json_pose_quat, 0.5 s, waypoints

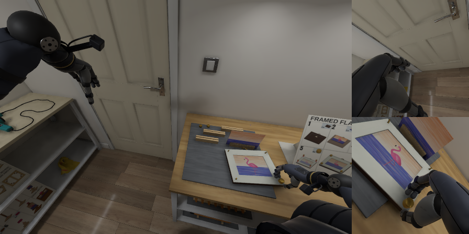R 242 -581 45, -1 0 -100, 100 -9 -1, 31, tips 15 24 124, 23 70 125, 7 70 126, -10 41 65, -22 39 59. L 609 142 441, 0 0 -100, -100 0 0, 96, tips 15 12 123, 21 -106 124, 4 -106 125, -13 -107 122, -28 -104 102. Base. Camera 130 -24 686, 72 -21 -66, -28 -96 0
{"right": {"position": [0.242, -0.581, 0.045], "rotation": [0.002, -0.740, -0.673, 0.006], "gripper": 0.031, "thumb": [0.015, 0.024, 0.124], "index": [0.023, 0.070, 0.125], "middle": [0.007, 0.070, 0.126], "ring": [-0.010, 0.041, 0.065], "little": [-0.022, 0.039, 0.059]}, "left": {"position": [0.609, 0.142, 0.441], "rotation": [0.000, 0.709, -0.706, 0.001], "gripper": 0.096, "thumb": [0.015, 0.012, 0.123], "index": [0.021, -0.106, 0.124], "middle": [0.004, -0.106, 0.125], "ring": [-0.013, -0.107, 0.122], "little": [-0.028, -0.104, 0.102]}, "base": [0.000, 0.000, 0.000]}

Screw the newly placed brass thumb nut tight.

{"right": {"position": [0.243, -0.582, 0.046], "rotation": [-0.002, -0.354, -0.935, 0.000], "index": [0.024, 0.070, 0.126], "little": [-0.021, 0.039, 0.059]}}
